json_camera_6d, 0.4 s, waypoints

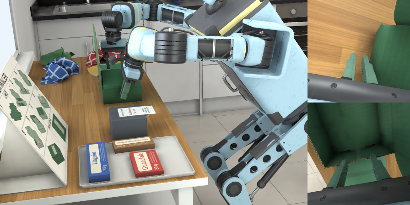R -167 -153 1959, 4 95 32, -99 9 -14, 49. L -114 -30 1699, -30 87 40, -17 -46 87, 14. Base. Camera 570, -5 -94 -33
{"right": {"position": [-0.167, -0.153, 1.959], "rotation": [0.162, 0.310, -0.937, -0.986, 0.085, -0.143], "gripper": 0.049}, "left": {"position": [-0.114, -0.030, 1.699], "rotation": [-0.938, -0.193, -0.289, -0.175, -0.458, 0.872], "gripper": 0.014}, "base": [0.000, 0.000, 0.000]}

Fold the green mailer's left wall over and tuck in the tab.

{"right": {"position": [-0.164, -0.141, 1.964], "rotation": [0.162, 0.311, -0.937, -0.986, 0.093, -0.140], "gripper": 0.051}, "left": {"position": [-0.122, -0.079, 1.686], "rotation": [-0.982, 0.056, -0.180, -0.163, -0.729, 0.665], "gripper": 0.059}, "base": [0.000, 0.000, 0.000]}
